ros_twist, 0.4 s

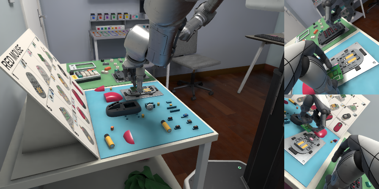R 476 -174 58, 11 12 -99, 85 50 16, 21, tips 15 25 122, 17 77 124, 7 47 81, -11 43 72. L 524 3 43, -4 -5 -100, -37 93 -3, 19, tips 16 -26 122, 17 -74 124, 7 -48 70, -11 -45 62. Base. Camera 495 720 363, 1 -90 -44, -100 -1 0

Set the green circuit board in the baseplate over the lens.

right_twist: {linear: {x: 0.000, y: -0.001, z: 0.000}, angular: {x: 0.00, y: 0.00, z: 0.00}}
right_gripper: {position: 0.020}
right_thumb: {thumb_x: 0.000, thumb_y: 0.000, thumb_z: 0.000}
right_index: {index_x: 0.000, index_y: 0.000, index_z: 0.000}
right_middle: {middle_x: 0.000, middle_y: 0.000, middle_z: 0.000}
right_ring: {ring_x: 0.000, ring_y: 0.000, ring_z: 0.000}
left_twist: {linear: {x: 0.022, y: -0.081, z: -0.019}, angular: {x: 0.00, y: 0.01, z: 0.05}}
left_gripper: {position: 0.003}
left_thumb: {thumb_x: 0.000, thumb_y: 0.000, thumb_z: 0.000}
left_index: {index_x: 0.000, index_y: 0.000, index_z: 0.000}
left_middle: {middle_x: 0.000, middle_y: 0.000, middle_z: 0.000}
left_ring: {ring_x: 0.000, ring_y: 0.000, ring_z: 0.000}
cmd_vel: {linear: {x: 0.000, y: 0.000}, angular: {z: 0.000}}
